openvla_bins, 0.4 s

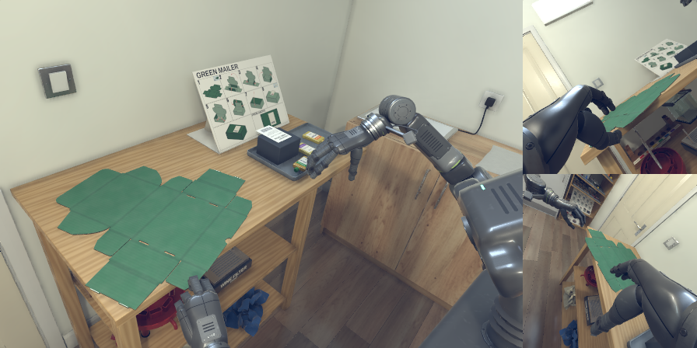R 185 3 891, -27 82 50, -93 -8 -37, 96, tips 15 -12 123, 21 106 124, 4 106 125, -13 107 122, -28 104 102. L -127 258 708, -39 6 92, 18 98 1, 38, tips 15 -20 124, 24 -72 126, 6 -73 125, -10 -40 66, -21 -39 60. Base. Camera 1531, 9 -82 -56

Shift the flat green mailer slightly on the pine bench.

128 128 128 128 128 128 255 128 128 128 128 128 128 128 128 128 128 128 128 128 128 128 126 141 138 181 118 151 65 128 124 127 128 131 127 128 131 127 128 128 127 128 128 127 128 128 128
